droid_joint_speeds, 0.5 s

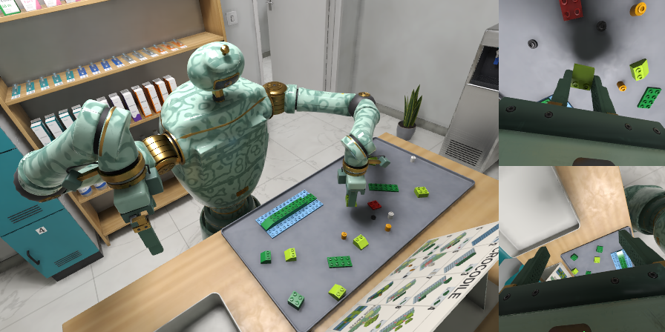R joints 159 60 -109 95 -130 159 -105, 440 -365 1152, -1 -1 -100, -96 29 0, 110. L joints 97 40 -79 105 -136 120 67, 520 179 877, 0 1 -100, 69 -72 0, 30. Torso joints 202. Base. Camera 855 -390 1542, -66 42 -62, 61 78 -13

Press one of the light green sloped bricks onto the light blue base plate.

[0.00, 0.00, 0.00, 0.00, 0.00, 0.00, 0.00, 0.00, 0.06, -0.36, -0.13, 0.37, 0.08, -0.07, -0.40, 1.00, 0.000, 0.000, 0.000, 0.000]
